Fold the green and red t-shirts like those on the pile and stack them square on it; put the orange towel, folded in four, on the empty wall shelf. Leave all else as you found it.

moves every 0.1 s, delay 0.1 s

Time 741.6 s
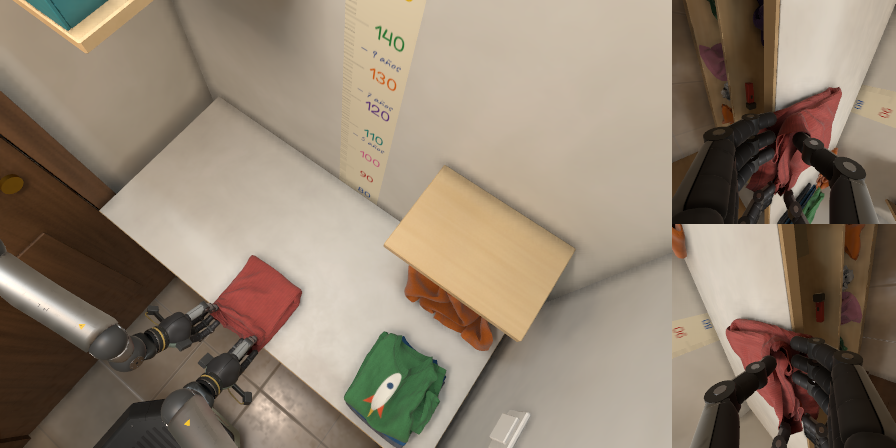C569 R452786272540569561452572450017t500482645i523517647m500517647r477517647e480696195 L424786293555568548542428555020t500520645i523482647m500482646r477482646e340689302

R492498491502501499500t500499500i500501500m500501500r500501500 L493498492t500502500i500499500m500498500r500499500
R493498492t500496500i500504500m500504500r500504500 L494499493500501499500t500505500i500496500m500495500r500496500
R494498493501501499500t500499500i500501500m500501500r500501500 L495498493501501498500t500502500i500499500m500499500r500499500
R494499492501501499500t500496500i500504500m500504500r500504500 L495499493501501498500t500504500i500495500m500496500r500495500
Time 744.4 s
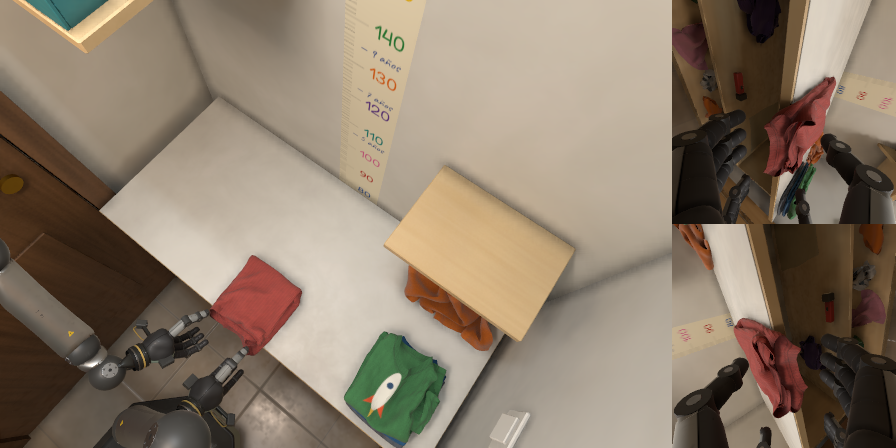C569 R445789263550552569459584466085t500448645i523551647m500551647r477551647e444689226 L418789286569552551531416544087t500553645i523448647m500448647r477448647e336698304

R499499498
R499499498
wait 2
R502502502t500498500i500502500m500502500r500502500 L503502500t500503500i500497500m500498500r500497500
R504505505499500501500t500499500i500501500m500501500r500501500 L506505503499500501500t500501500i500499500m500499500r500499500e480519504
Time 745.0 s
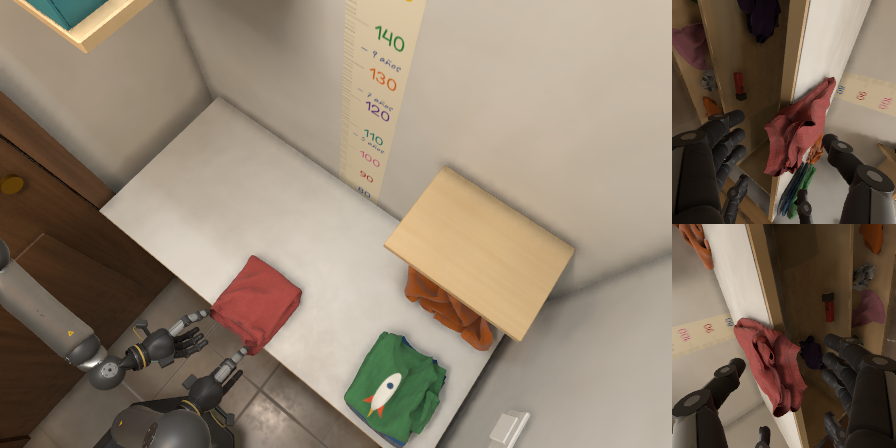C569 R445789263550552569459584466089t500446645i523553647m500553647r477553646e444689226 L418789286569552551531416544089t500554645i523448647m500447647r477447647e336697304

R505506506t500496500i500504500m500504500r500504500 L507506504499500502500t500504500i500496500m500496500r500496500e476524505
R505504507499500501500t500499500i500501500m500501500r500501500e515497492 L506505505t500502500i500499500m500499500r500499500
R505504506498500501500t500496500i500504500m500504500r500504500e517498491 L508504505499500501500t500505500i500496500m500496500r500496500
R506504506t500499500i500501500m500501500r500501500e516499491 L508504505499500502500t500502500i500499500m500499500r500499500
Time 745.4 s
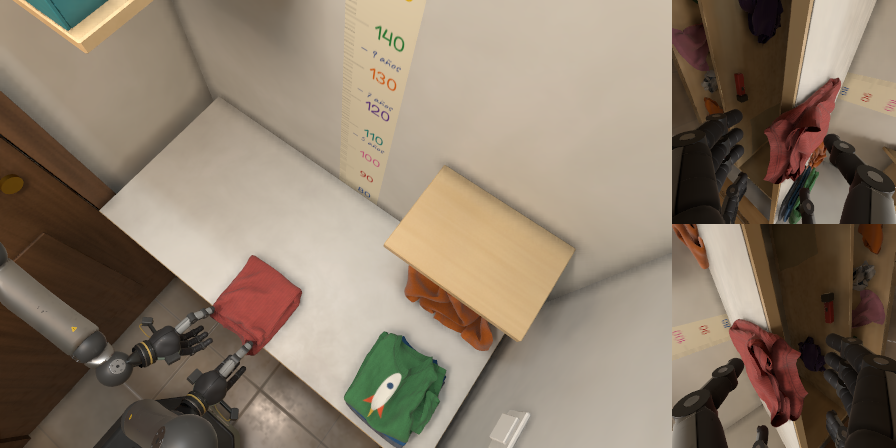C569 R447791266549554568458584464094t500444645i523555647m500555647r477555647e448688223 L421791288568553551532417545094t500556645i523445647m500445647r477445647e330704305

R505502507499500501500t500495500i500504500m500504500r500504500e513497492 L506503505t500505500i500495500m500496500r500496500
R505501507499500501500t500499500i500501500m500501500r500501500e512496492 L506502505499500501500t500501500i500499500m500499500r500499500
R506500506499500501500t500495500i500504500m500504500r500504500e510495493 L506501507t500504500i500496500m500496500r500496500
R506500506t500493500i500506500m500506500r500507500e510497493 L506500507t500507500i500493500m500493500r500493500
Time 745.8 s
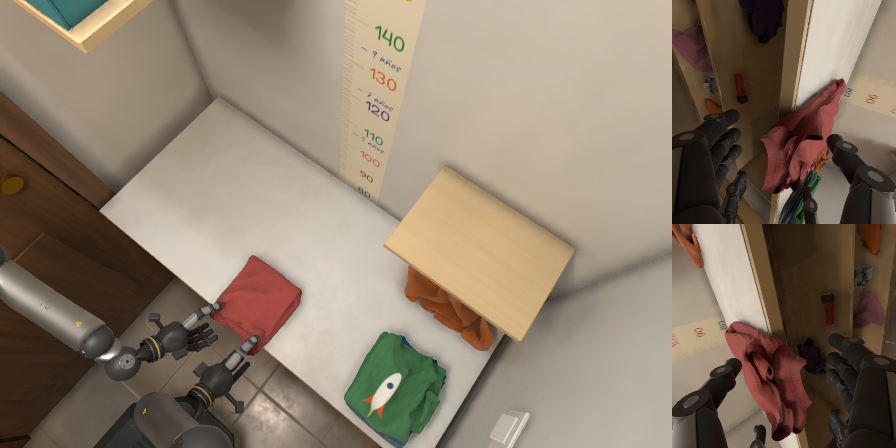C569 R450793270549556567457582463099t500441645i523558647m500558647r477558647e454687220 L424793291566556550534418546100t500560646i523442647m500442647r477442647e326708305

R506500507t500490500i500510500m500510500r500510500e509499494 L506499507t500510499i500490499m500490499r500490499
R506500507e509500494 L507500507
R506499507e508500495 L507500507r500496500
R506499507e506499496 L507499507t500502500i500499500
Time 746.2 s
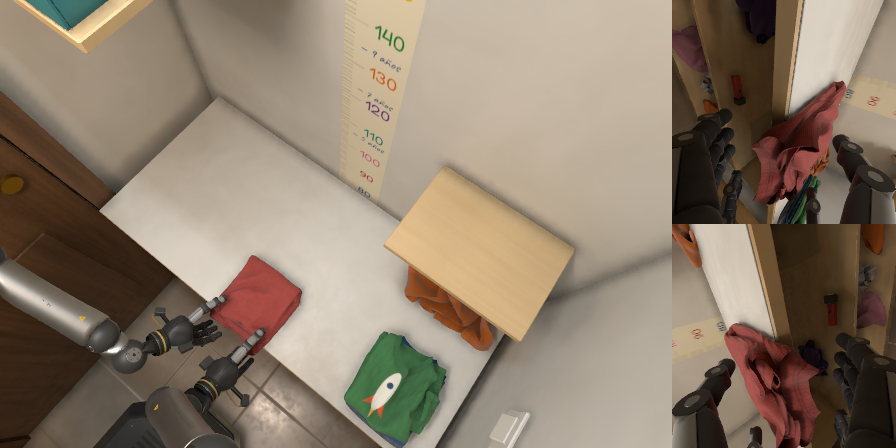C569 R453793273549557566457582462117t500432645i523567647m500567647r477567647e458687217 L427793294566556550534418547117t500568645i523433647m500433647r477433646e326710305

R506499507e505499497 L506499507
R506499507e506500496 L506499508
R506499508e507501495 L507500508
R506499507t500502500i500499500m500499500r500498500e506501496 L507499507t500498500i500502500m500502500r500501500
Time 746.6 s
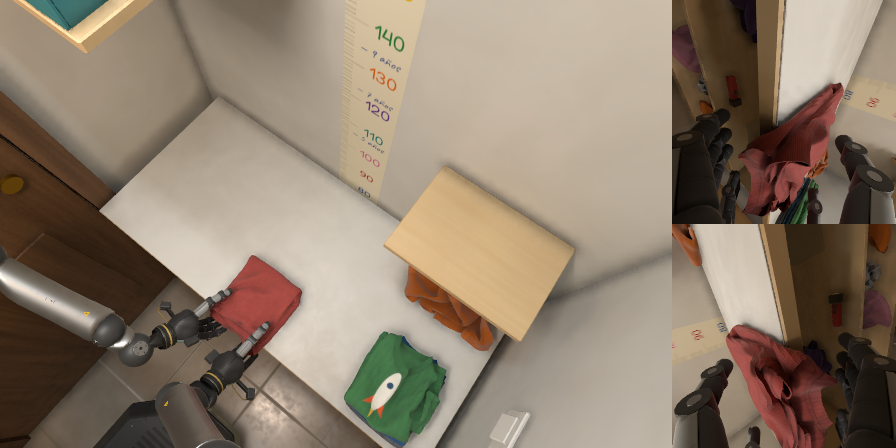C569 R456793277549557566457582462120t500431645i523568647m500568647r477568647e461687215 L430793298566556550534418547120t500570645i523432646m500432646r477432647e326710305

R504497503m500499500r500499500e506500495 L504496504t500497500i500501500
R499495499t500506502i500498501m500498501r500497501e507502494 L500495499t500493502i500503501m500504501r500502501
R498493497t500502500i500498500m500498500r500498500e509504494 L498494497t500498500i500502500m500502500r500502500
R498493497t500500501i500500499m500500499r500499500e508504495 L498493497i500501500r500501500
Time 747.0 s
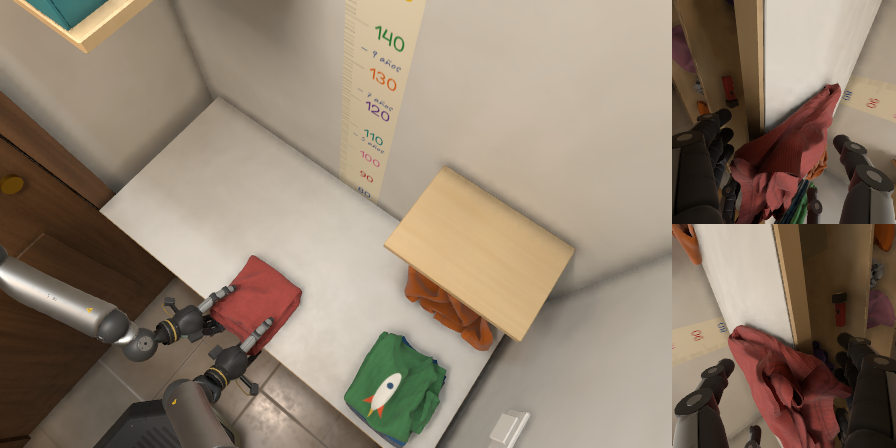C569 R457793279549557566456582462117t500433645i523567647m500567647r477567647e464688212 L432793300566556550534419547115t500567645i523434647m500434646r477433647e326710305

R498494497t500503500i500498500m500498500r500498500e507503493 L498493497t500496501i500503501m500503501r500502501
R498495497t500500499i500499499m500499499e507504493 L498495497t500500499i500502500m500502500r500501500
R497494497t500503499i500496500m500496500r500496500e507505494 L498494497t500497500i500504500m500503500r500503500
R497494497t500502499i500496500m500496500e507506494 L498494496t500498499m500504499r500502499
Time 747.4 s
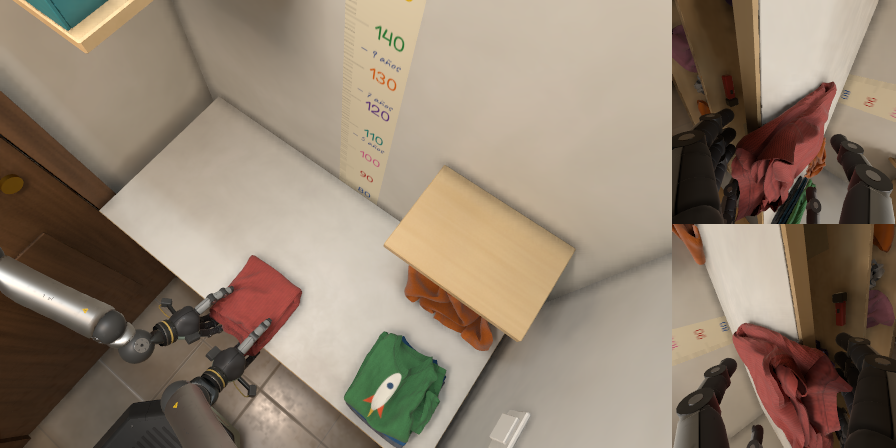C569 R456790278548557566456582462112t500435646i523565647m500565647r477564647e468689209 L431790299566556550534419547109t500564646i523436647m500437647r477435648e325709305

R497494497t500503500i500495500m500495500r500496500e506505495 L498494496t500497499i500503499r500503499
R498495496i500495500m500495500r500496500e506506495 L497495497i500504499m500504500r500503499e497502499
R497495496t500502500i500495500m500495500r500496500 L497495497t500498500i500504500r500504500
R497494497t500503500i500495500m500495500r500496500 L498495496t500497500i500504500m500504500r500505500
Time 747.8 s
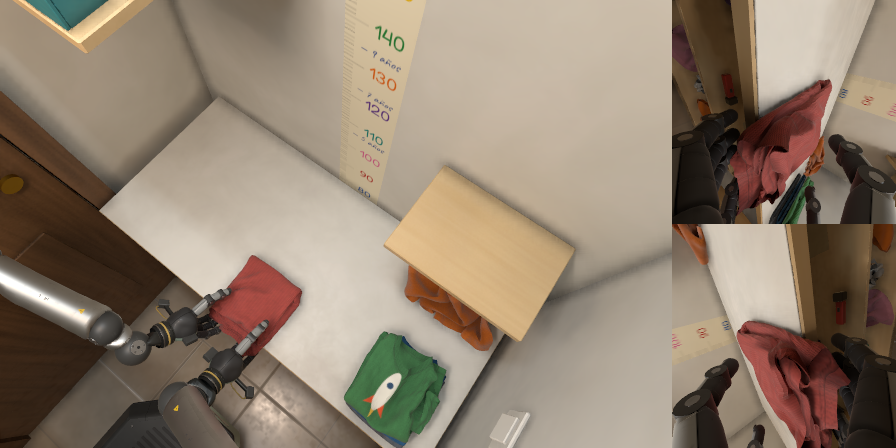C569 R455788277548557566456582462104t500437645i523560647m500560647r477560647e471692206 L430788298566556550534418547102t500561645i523441647m500441646r477439647e324709305

R498493498i500496500m500496500r500496500 L499493497t500497500i500503500r500505500
R499494497t500504500i500495500m500495500r500496500 L498494498t500496500i500504500m500504500r500505500
R498493498i500496500m500496500r500496500 L498494498i500504500m500504500r500505500
R498493498t500505500i500495500m500495500r500496500 L499494498t500497500i500505500m500505500r500505500
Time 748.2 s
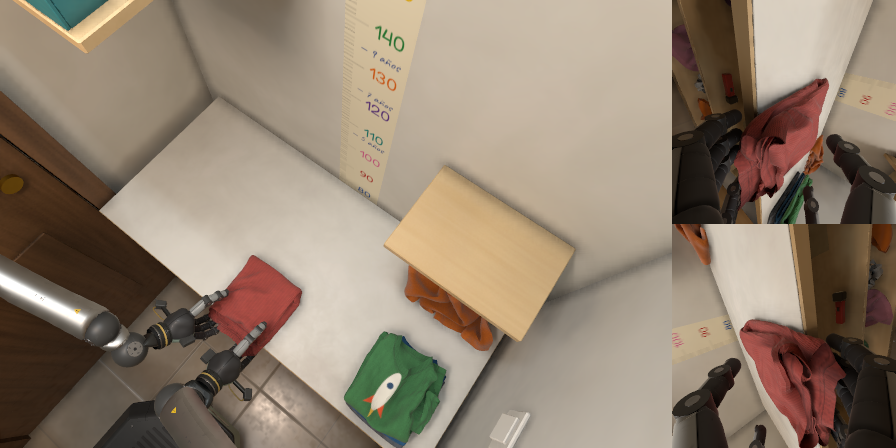C569 R455786276548557566456582462096t500441645i523555647m500555647r477555647e471692206 L429786297566556550534419547095t500558645i523445646m500445646r477444647e322708306

R498494498i500495500m500495500r500496500 L499493498t500496500i500505500m500505500r500505500
R499494498t500505500i500495500m500495500r500496500 L499493499t500495500i500505500m500505500r500505500
R499493499t500507500i500495500m500495500r500496500 L500493499t500492500i500505500m500505500r500505500
R499492500t500505500i500495500m500495500r500496500 L501493500t500495500i500505500m500506500r500505500
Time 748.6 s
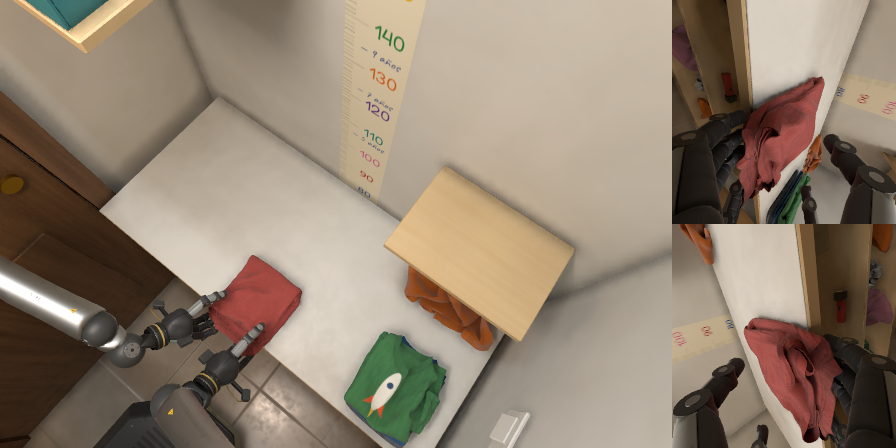C569 R454783276548557566456582462086t500445645i523549646m500549647r477551647e472691205 L429783297566556550534419547086t500555645i523451646m500451646r477450647e321708306

R500494501t500507500i500495500m500495500r500496500 L501494500t500493500i500505500r500505500
R501496501t500504500i500496500m500496500r500496500 L501496500t500497500i500504500m500504500r500505500
R502498502i500497500m500497500r500495500 L502498501t500497500i500503500r500504500
R502499502t500503500i500497500m500497500r500495500 L502499502t500497500i500503500m500503500r500504500
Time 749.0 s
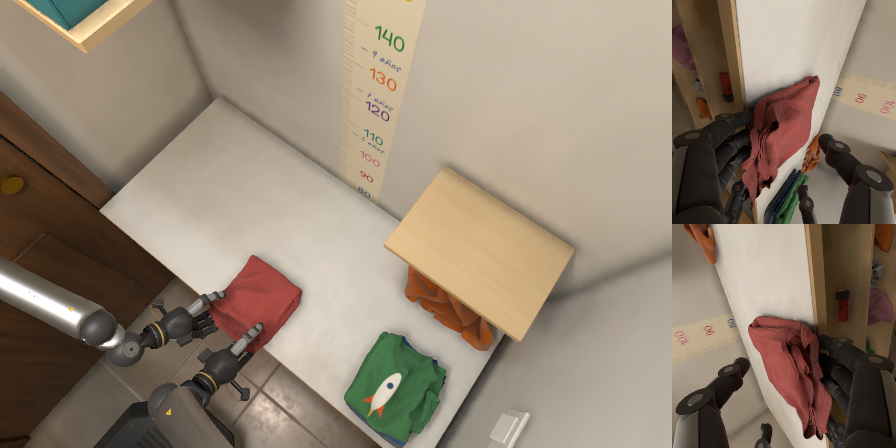C569 R454781277548557566456582462074t500451645i523544646m500544646r477546647e472690205 L429781297566556550534419547074t500549645i523456646m500456646r477455646e321708306

R502499502t500503500 L503499503t500496500
R502499503t500504500i500498500m500498500r500497500 L503499503t500496500i500502500m500502500r500503500
R503499504t500504500 L504500503t500495500
R504500504t500504500i500498500m500498500r500497500 L504500504t500497500i500502500m500502500r500502500
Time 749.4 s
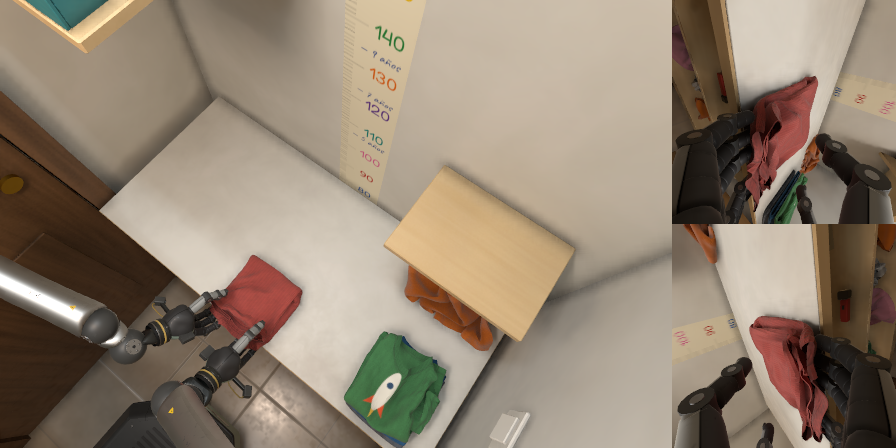C569 R455781278549557566456582462069t500454645i523541646m500541647r477542647e472689205 L430781299566556550534419547069t500545645i523459646m500459646r477459646e321708306

R504500504t500504500r500498500 L504500505t500499500
R504500504i500498500m500498500 L504500505501500500500t500499500i500501500m500501500
R502500503t500507499i500495500m500495500r500496500 L503500503t500494500i500503500m500503500r500503500
Rt500500499i500499500m500499500r500499500 Lt500499500i500501500m500501500r500501500
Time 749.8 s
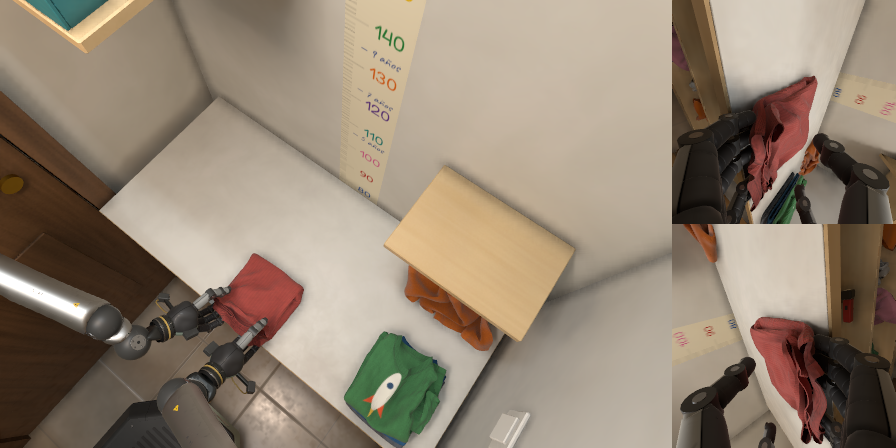C569 R457782281549557566456582462064t500458645i523540646m500540647r477540647e472688204 L432782301566556550534418546065t500543645i523460646m500460646r477460647e322708306

Rt500500499 Lt500497500i500502500m500502500r500502500
Rt500499500i500502500r500501500 Lt500501500i500499500m500499500r500499500
Rm500501500 Lt500501500
Lt500501500
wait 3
R500500499498500502500 L501500499498500502500t500499500i500501500m500501500r500501500
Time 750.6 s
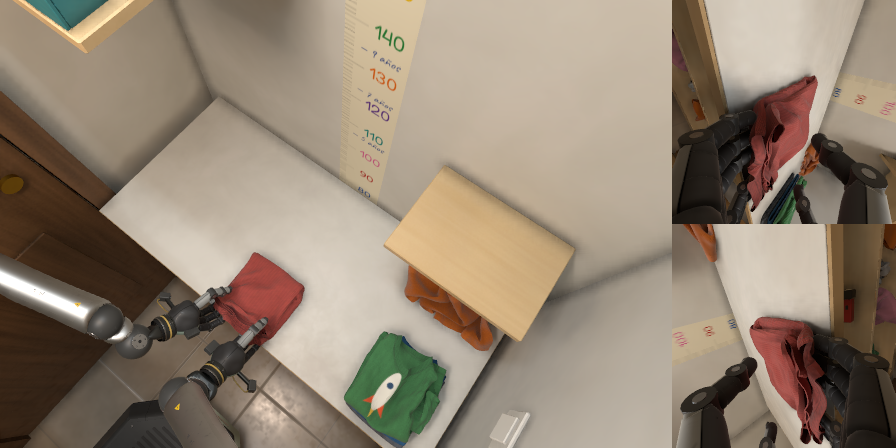C569 R458782281548557566456582462061t500460645i523539646m500538646r477538647e472688204 L433782301566556550534418546062t500541645i523461646m500461646r477461646e322708306

R501500500495500504500i500499500 L502500500495500505500i500500501m500500501r500501500
R502500501494499505500 L502500501495500506500t500496500i500502500m500502500r500502500
R501500502494499505500i500499500 L501500501495500506500t500499500m500501500r500501500
R500500501494499505500t500501500m500499500r500499500 L502501500495500506500t500497500m500502500r500502500
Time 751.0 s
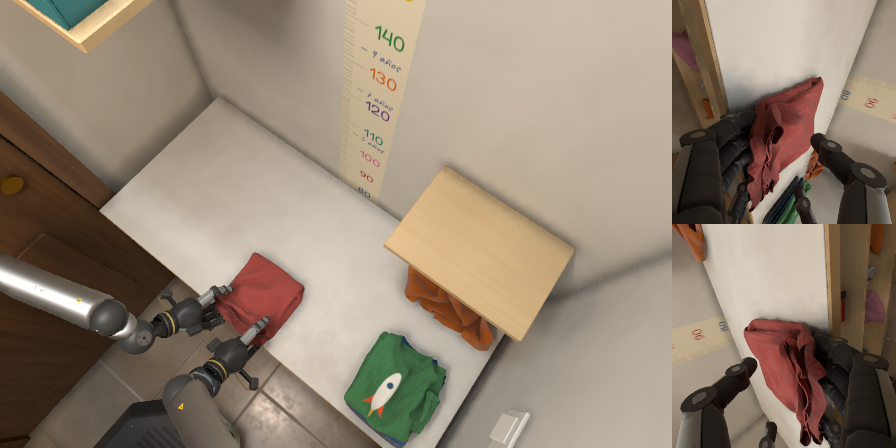C569 R458782281545564562452576456061t500460645i523539647m500538646r477538647e473686203 L433782302562563546540424551060t500539645i523461647m500462647r477462647e323708306

R500500501494499505500i500499500e501493497 L502500501494500506500t500499500m500501500r500501500
R501500501494499505500t500504500i500498500m500498500r500498500 L501500501494501506500t500499500
R501500501494499505500t500501500i500499500r500499500 L501500501495500506500i500501500
R501500501494500505500t500503500i500498500m500498500r500498500 L502501500495500506500
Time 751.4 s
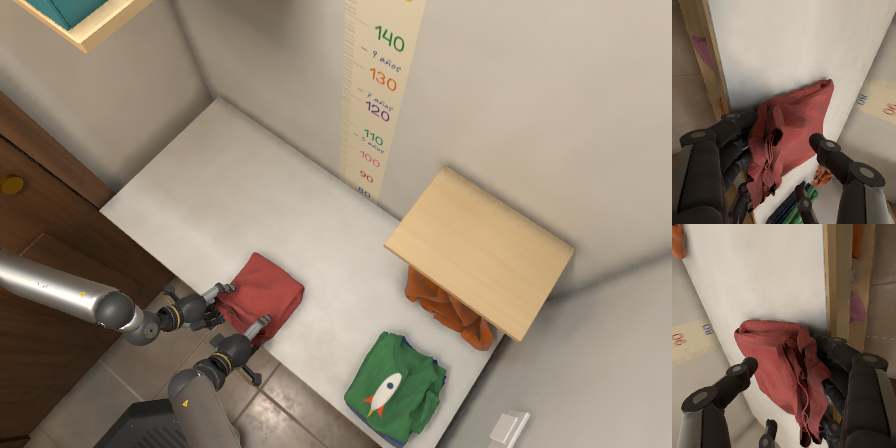C569 R459783282539573557447568449058t500461645i523537647m500537647r477537647e474683201 L434783303556573540546433557058t500538645i523462646m500463647r477463647e326707305

R501501501494500505500t500501500i500499500m500499500r500499500 L502500500495500505500m500501500r500501500
R501501501494499505500 L501501501495500505500
R501500501494499505500 L501501500495501506500i500501500
R501500500494499505500 L501500501495500506500m500501500r500501500
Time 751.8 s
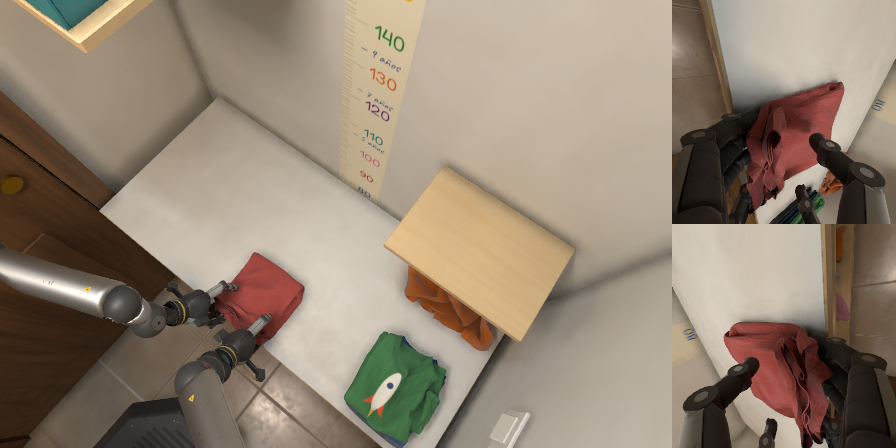C569 R459784283532581550443558443056t500462645i523537647m500537647r477537647e475682200 L434784303550580534551441563058t500538645i523463646m500463647r477463647e330706305

R501501500495499504500t500502500i500498500m500498500r500498500 L501500501495500505500t500498500i500502500m500502500r500502500
R499501499497500503500i500499500m500499500r500499500 L500501499497500503500t500499500i500501500m500501500r500501500
R498501498t500506500i500497500m500497500r500497500 L499501498t500495500i500503500m500503500r500503500
R498500497500500500500t500502500r500497500 L498500497t500497500
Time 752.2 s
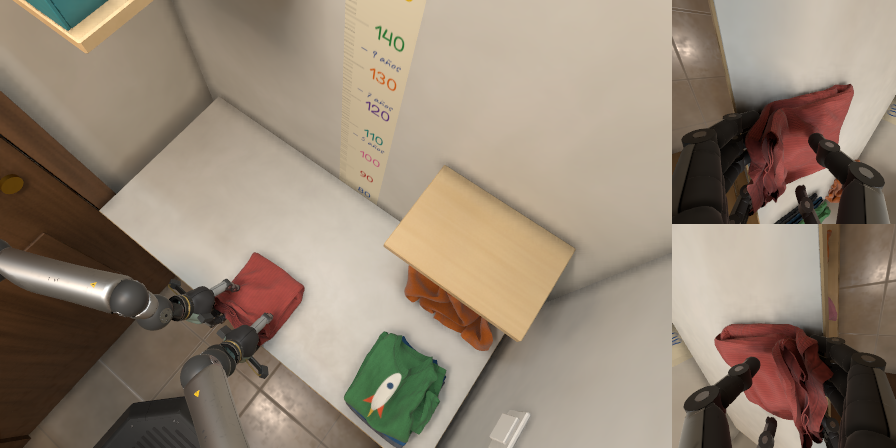C569 R459785283527585545440551439054t500463645i523536647m500536647r477536647e475682199 L435785303545585529555448566056t500538645i523464647m500464647r477464647e333704304

R498500497t500505500i500495500m500495500r500495500 L498500497t500495500i500505500m500505500r500505500
R498501498t500504500i500495500m500495500r500495500 L498500497t500495500i500505500m500505500r500505500
R498501498t500505500i500495500m500495500r500494500 L498501497t500495500i500505500m500505500r500505500
R498500498t500505500i500495500m500495500r500495500 L498501498t500495500i500505500m500505500r500505500
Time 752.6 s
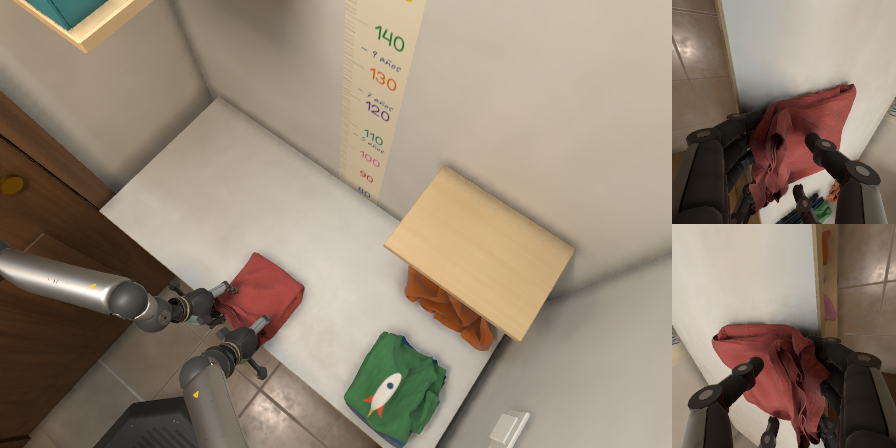C569 R458785282527585545440551439045t500468645i523531647m500531647r477531647e475683199 L434785302545585529555448566046t500533645i523469647m500469647r477469647e333705304

R498500497i500498500m500498500r500498500 L498501498i500501500m500502500r500502500
R498501497t500508498i500496499m500496499r500496499 L498500497t500493498i500504499m500504499r500504499
R498501497t500502500i500497500m500497500 L498500497t500497500i500503500m500503500r500503500
R498500498t500504500i500495500m500495500r500495500 L498501497t500495500i500505500m500505500r500505500
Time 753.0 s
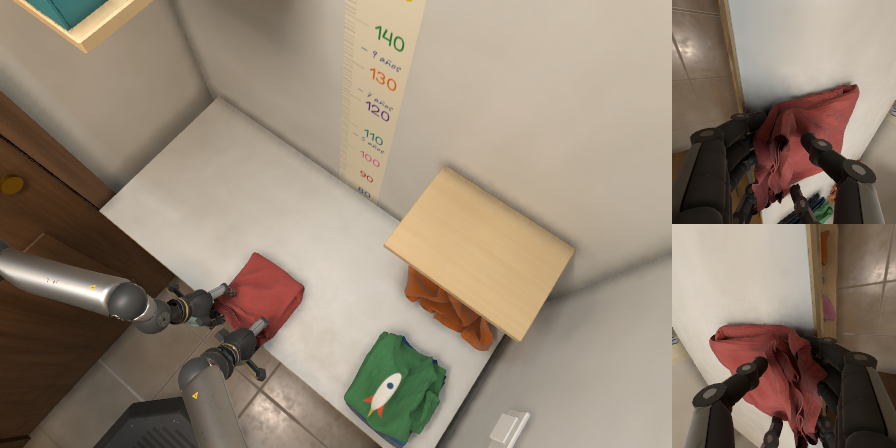C569 R458786281527585545440551439035t500474644i523527646m500527646r477526647e475683199 L433786301545585529555448566037t500527644i523473646m500473646r477473646e333705304

R498500498t500503500i500496500r500496500 L498501497i500504500m500504500r500504500
R497501497t500504500i500495500m500495500r500496500 L498500498t500496500i500505500m500505500r500505500
R497501497t500504500i500495500m500495500r500495500 L498500498t500495500i500505500m500505500r500505500
R498501497t500504500i500495500m500495500r500495500 L498501497m500505500r500505500
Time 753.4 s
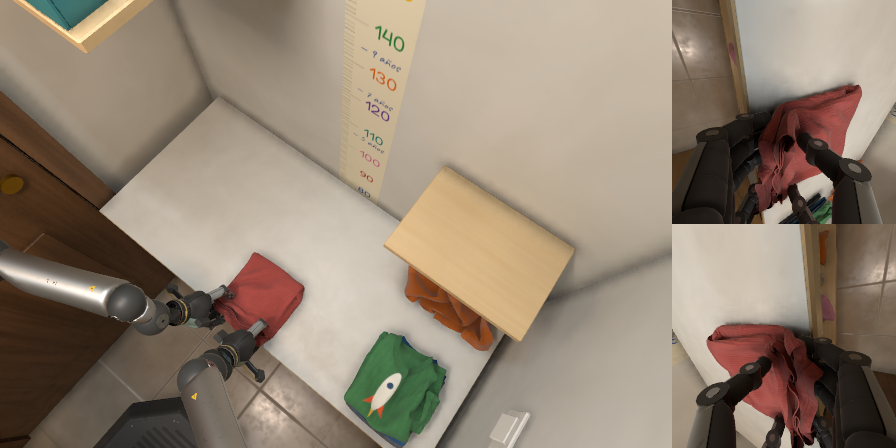C569 R457787281527585545440551439027t500477644i523522646m500522646r477522646e475683200 L433787301545585529555448566028t500523645i523478646m500478646r477478646e333706304

R498500498t500504500i500495500m500495500r500495500 L498501497t500496500i500504500m500505500r500505500
R498500498t500504500i500495500m500495500r500495500 L498500497t500496500i500505500m500505500r500505500
R498500498t500504500i500496500m500496500 L498500497t500496500
R499500498t500502500i500499500m500499500r500499500 Li500501500m500501500r500501500
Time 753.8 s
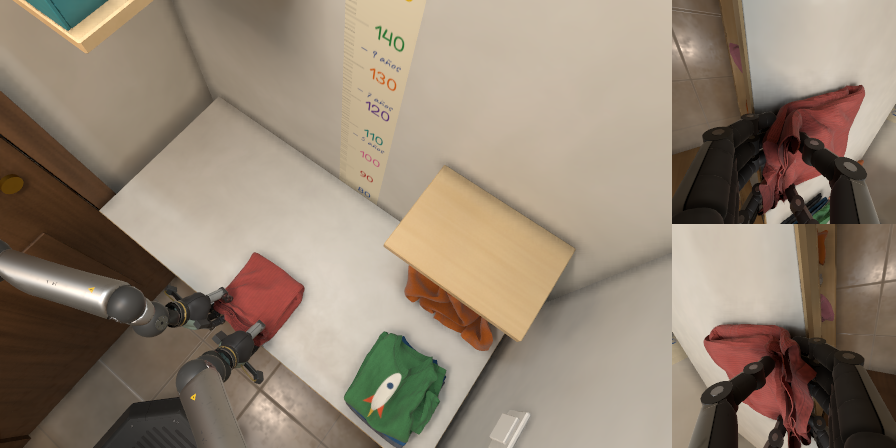C569 R456787280527585545440551439018t500481645i523517647m500517647r477516647e475684200 L432787300545584529555448566018t500519645i523483646m500484647r477484647e332706304

Rt500507498i500496499m500496499r500496499 Lt500492498i500503499m500504499r500504499
Rt500512496i500494498m500493498r500494498 Lt500488495i500506498m500507498r500507498
Rt500512496i500493498r500494498 Lt500488495
Rr500495499 Lt500493497i500505499
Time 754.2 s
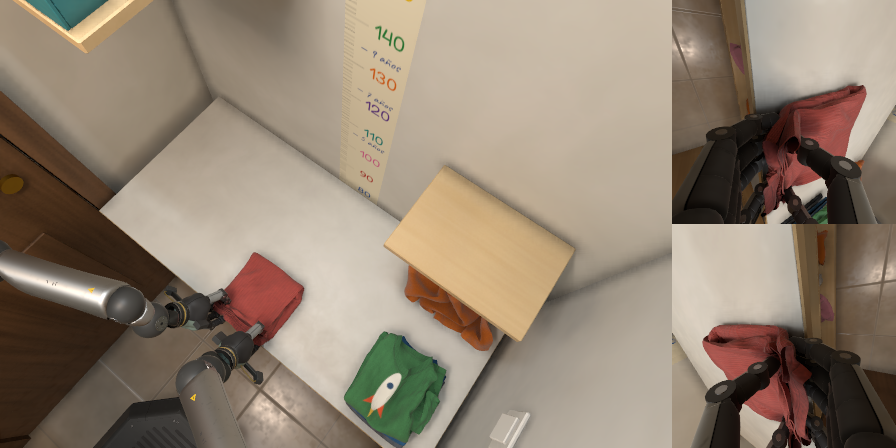C569 R456787280527585545440551439007t500488643i523512646m500513646r477512645e475684200 L432787300545585529555448566006t500511643i523487645m500487646r477488645e332706304

Rt500505499r500497500 Lt500497499i500502500m500503499r500502500
Rt500502499i500499500m500497499r500499500 Lt500499500i500500501r500500501
R501499500t500501500 Lt500500501i500499501m500502500
Rt500500501i500501501m500498500r500501500 Lt500501501m500501500r500499500
R500499499t500499501r500501501 Li500499500
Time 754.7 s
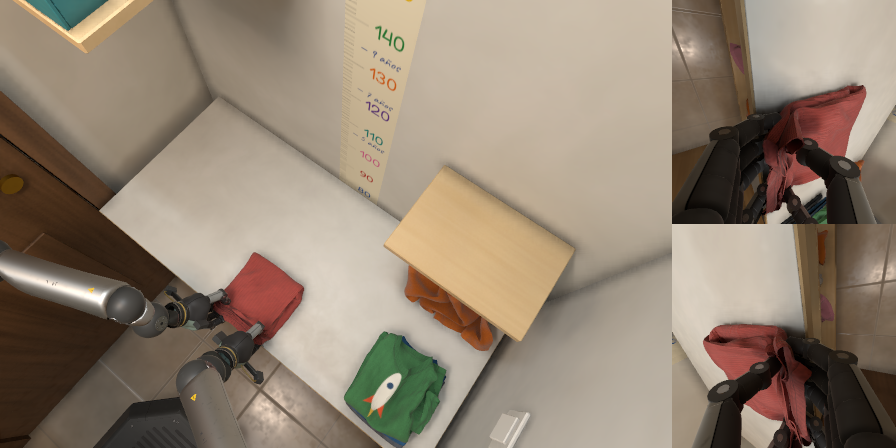C569 R456787280527585545440552439007t500488643i523511645m500513646r477510645e475684200 L432787300545585529555448566007t500512643i523488646m500487646r477489646e332706304

hold
Lt500501500m500501500
hold
Rt500503499i500498499m500497499r500498499 Lt500498500i500501500m500502500r500501500
Rt500507497i500496498m500495498r500496498 Lt500493498i500503499m500505499r500503499
Rt500511495i500494498m500492498r500494498 Lt500489495i500506498m500507497r500506498
hold
Lt500491496m500507498
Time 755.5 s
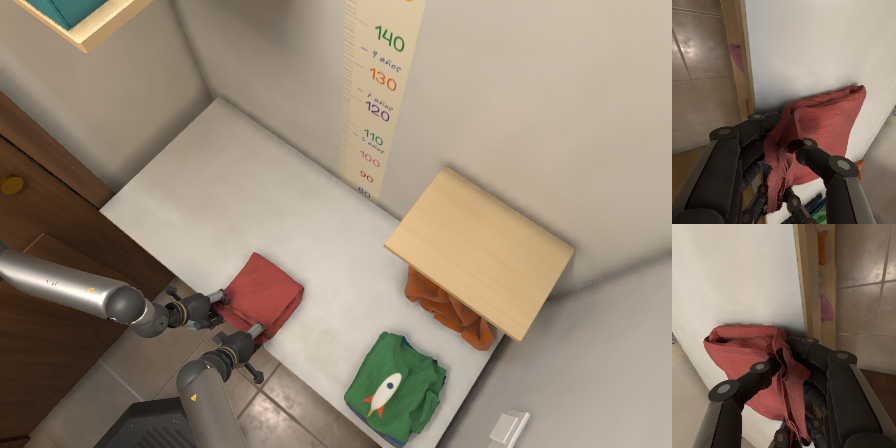C569 R456787280527585545440551439006t500489644i523510645m500512646r477509645e475684200 L432787300545585529555448566005t500511644i523489645m500488646r477490645e332706304

Ri500496499
Rt500510496
Rr500497499
hold
Rm500492497r500496499 Lt500491496
hold
hold
Ri500496499
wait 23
R500495500 L500495500
R501489501 L501489501
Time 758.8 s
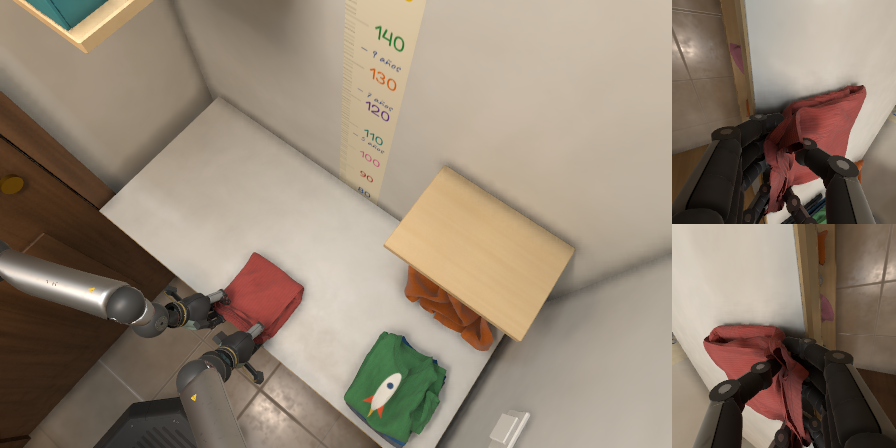C569 R456787280527585545440551439005t500489644i523507646m500512647r477507646e475684200 L432787300545585529555448566005t500510643i523491645m500488647r477491645e332706304

R502483502500500499500e497489501 L502483502
R502480502499500499500 L502480503
R503478504 L503478504
R504479505499501500500 L504479504500500501500
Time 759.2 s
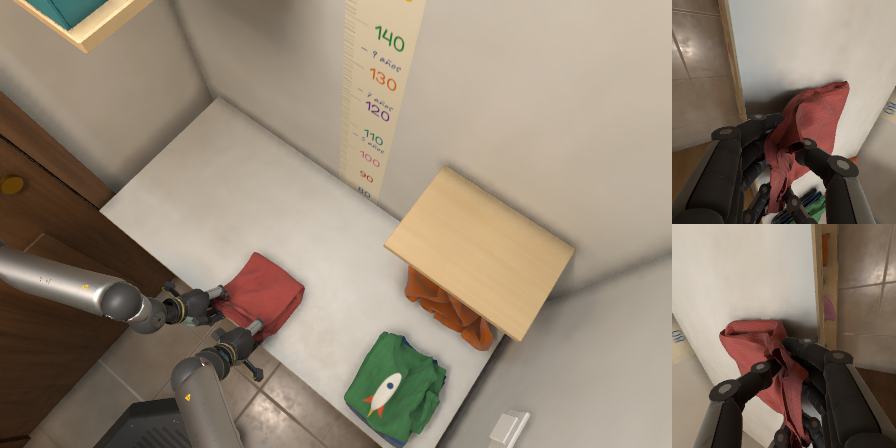C569 R457780281528585544441552438005t500489644i523507646m500512647r477507646e475679199 L433780301545584529555448566005t500510643i523491645m500488647r477491645e332703305

R506479506499501499500 L505479506
R505480506498500500500 L505479507499500501500
R505480507498500500500 L506480507
R506481508498500500500 L507480508499500501500
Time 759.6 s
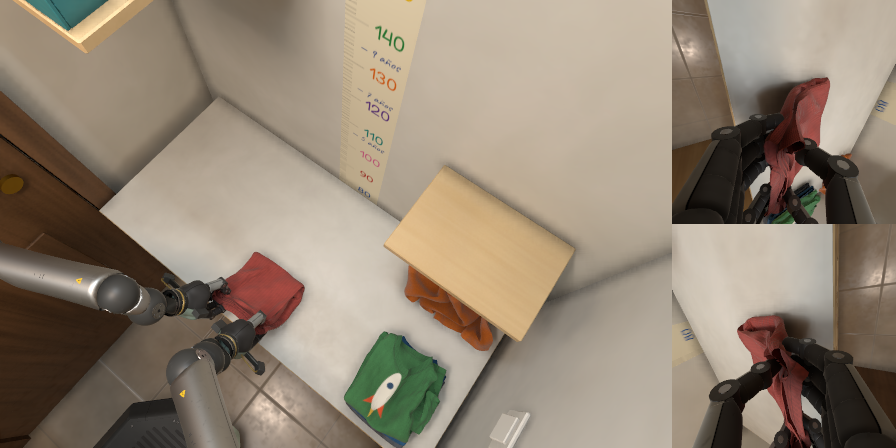C569 R460771284528586542440550437005t500489644i523507646m500512647r477507646e474674199 L435771304544585528555450566005t500510643i523491645m500488647r477491645e334698304

R507481509498500500500 L507480508499501502500
R508480509498500500500 L507480509
R506480507e493490503 L506481508499500501500
R505479507498501500500 L505480507
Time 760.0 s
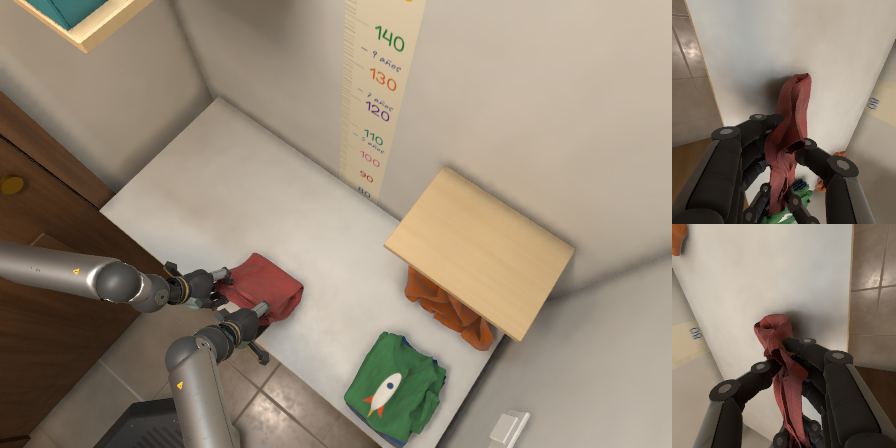C569 R463763288528588539440548436005t500489644i523507646m500512647r477507646e472671199 L439763308542587526557452567005t500510643i523491645m500488647r477491645e336693304

R505479506497501500500 L505478506498500501500
R505479505496500500500 L505478506497499502500
R504479505496499501500 L505479505497499502500
R504479505496499501500 L504479504497500502500e507487496
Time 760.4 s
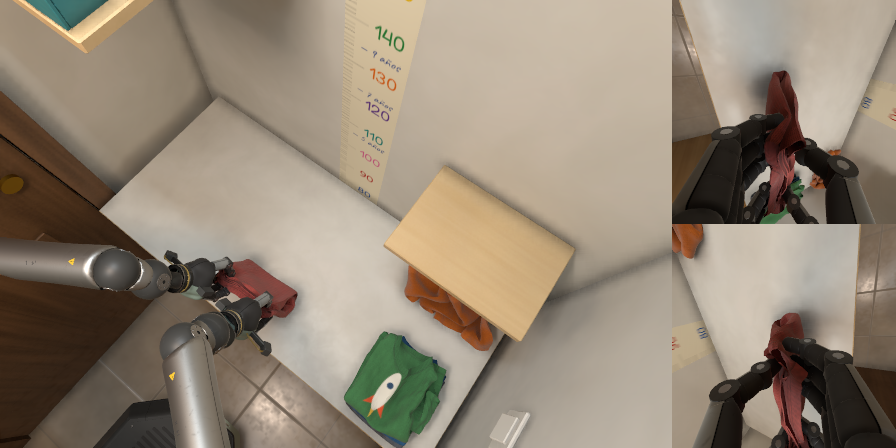C569 R465754291528590535440544434005t500489644i523507646m500512647r477507646e469666200 L441754311540589523557456569005t500510643i523491645m500488647r477491645e339689303

R503483503496500500500 L503482503498500501500e508488496
R501487502 L501487502499499501500
R500493500499500500500 L499494501
L500497500499500500500
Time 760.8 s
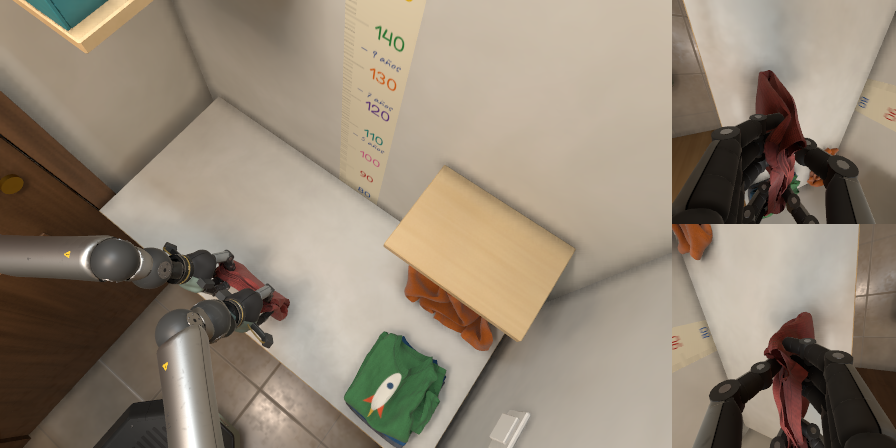C569 R466748293527591531439541432005t500489644i523507646m500512647r477507646e465662202 L442748313538590521558459571005t500510643i523491645m500488647r477492645e342684301

hold
hold
hold
R500498499 L499498498
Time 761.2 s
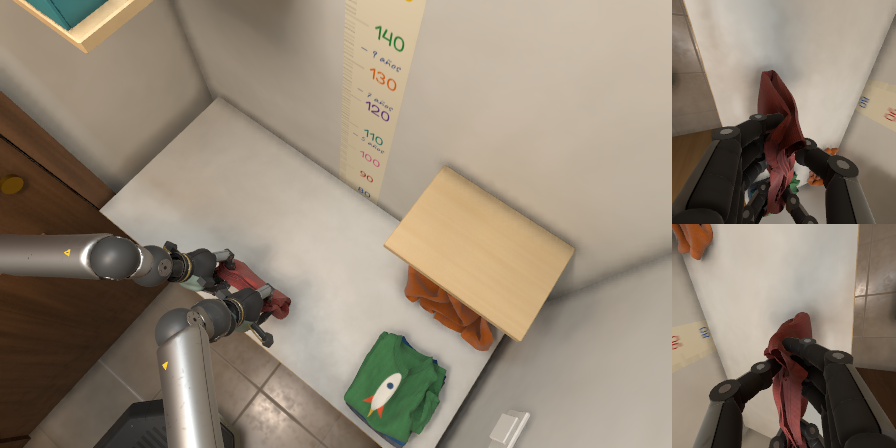C569 R466747293527591531439541432005t500489644i523507646m500512647r477507646e465662202 L442748313538590520558460571005t500510643i523491645m500488647r477492645e342683301

R500493499e498495502 L499493499e502495499
R500486499e498488502 L499486499e502487499
R499479499e499483502 L499478499e502481499
R499475498e499481502 L499474498e502479499
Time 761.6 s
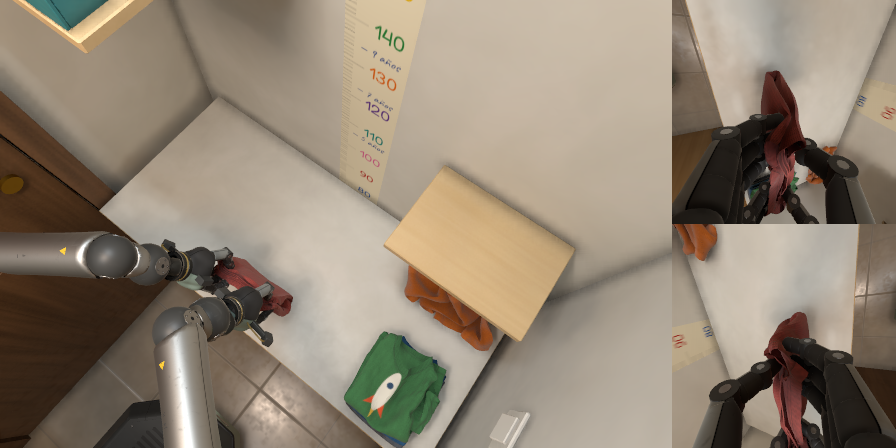C569 R466743293527591531439541432005t500489644i523507646m500512647r477507646e465659202 L442743313538590520558460571005t500510643i523491645m500488647r477492645e342680301

R500476498e499481502 L499476499e502480499
R500479499e499482502 L500479499e503481499
R499481499e499483503 L500481499e503482499
R499481499e499483503 L500481499e502482500
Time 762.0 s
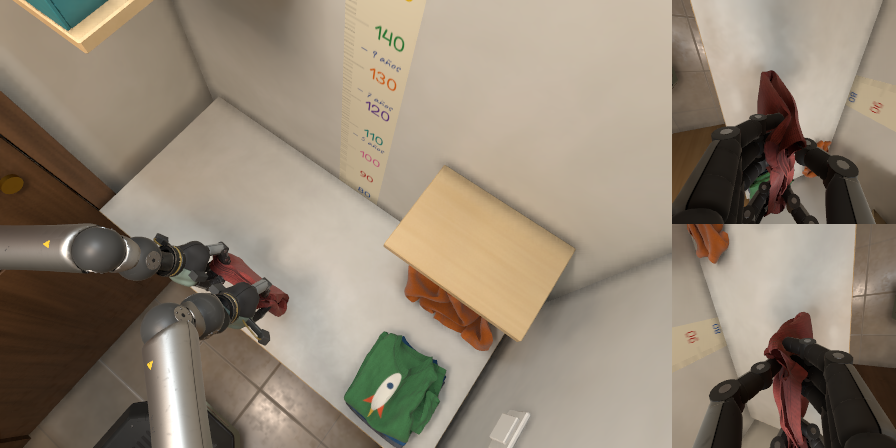C569 R466733293527591531439541432005t500489644i523507646m500512647r477507646e465650202 L442733313538590520558460571005t500510643i523491645m500488647r477492645e342671301

R499480499e499482502 L499480499e502482500
R499481498e499483502 L499481499e502482500
R500486498e500486503 L499486499e502485500
hold
